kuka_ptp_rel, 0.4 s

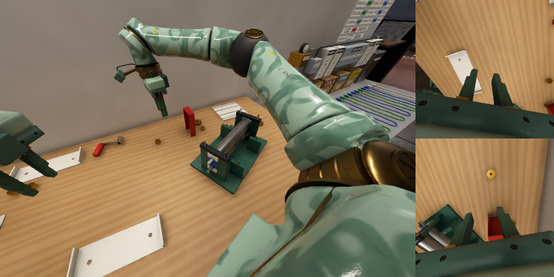R joints 120 31 -103 69 -114 118 -81, 607 -240 170, -7 -3 -100, 97 -22 -6, 44. L joints 122 25 -92 96 -110 116 -108, 495 83 205, 0 0 -100, 62 -78 0, 28. Torso joints 228. Base. Head -44 44. Camera 175 -57 445, 52 -50 -69, -69 -72 0

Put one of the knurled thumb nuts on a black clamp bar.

R: PTP_REL {A1 -9.43, A2 -6.10, A3 1.63, A4 -5.87, A5 -0.57, A6 -11.92, A7 -3.17}
L: PTP_REL {A1 0.00, A2 0.03, A3 0.01, A4 0.05, A5 0.00, A6 0.00, A7 0.03}
